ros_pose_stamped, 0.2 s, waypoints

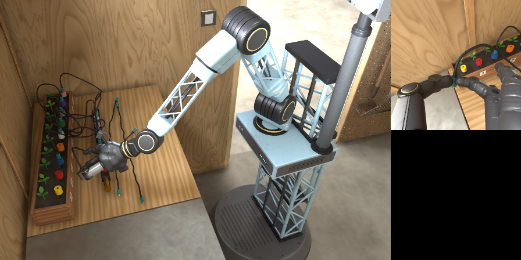R 871 74 1123, 84 -24 -48, -42 -85 -31, 4, tips 0 -18 158, 30 95 176, 0 10 160, -30 94 177. Base. Camera 822 1015 2073, -28 -70 -66, -93 36 2
pose: {position: {x: 0.8708, y: 0.0743, z: 1.1231}, orientation: {x: -0.816, y: 0.271, z: -0.510, w: 0.021}}
gripper: {position: 0.0042}
thumb: {thumb_x: 0.0000, thumb_y: -0.0176, thumb_z: 0.1576}
index: {index_x: 0.0303, index_y: 0.0954, index_z: 0.1759}
middle: {middle_x: 0.0000, middle_y: 0.0099, middle_z: 0.1602}
ring: {ring_x: -0.0303, ring_y: 0.0938, ring_z: 0.1768}
base: {forward: 0.0000, left: 0.0000, turn_left: 0.000}

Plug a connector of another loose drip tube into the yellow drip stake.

pose: {position: {x: 0.9002, y: 0.0668, z: 1.1142}, orientation: {x: -0.778, y: 0.267, z: -0.567, w: -0.042}}
gripper: {position: 0.0000}
thumb: {thumb_x: 0.0000, thumb_y: 0.0072, thumb_z: 0.1398}
index: {index_x: 0.0303, index_y: 0.0955, index_z: 0.1758}
middle: {middle_x: 0.0000, middle_y: -0.0280, middle_z: 0.1273}
ring: {ring_x: -0.0303, ring_y: 0.0929, ring_z: 0.1769}
